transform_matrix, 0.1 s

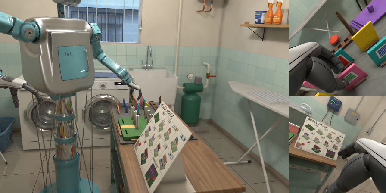R 337 -431 1129, 16 36 -92, 88 38 30, 96, tips 15 -12 123, 21 106 124, 4 106 125. L 182 530 901, 0 0 -100, -69 -72 0, 22, tips 15 -28 124, 24 -64 126, 6 -65 126. Base. Camera 1279 -980 1450, -53 80 -27, 83 56 4
right matrix: -0.458 0.875 0.156 0.337 0.851 0.380 0.364 -0.431 0.259 0.299 -0.918 1.129; gripper: 0.096; thumb: 0.015 -0.012 0.123; index: 0.021 0.106 0.124; middle: 0.004 0.106 0.125
left matrix: 0.720 -0.694 0.003 0.182 -0.694 -0.720 0.000 0.530 0.003 -0.002 -1.000 0.901; gripper: 0.022; thumb: 0.015 -0.028 0.124; index: 0.024 -0.064 0.126; middle: 0.006 -0.065 0.126
base: 0.000 0.000 0.000

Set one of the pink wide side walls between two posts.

left matrix: 0.720 -0.694 0.005 0.182 -0.694 -0.720 -0.001 0.530 0.004 -0.003 -1.000 0.890; gripper: 0.014; thumb: 0.015 -0.032 0.124; index: 0.024 -0.058 0.126; middle: 0.006 -0.061 0.126
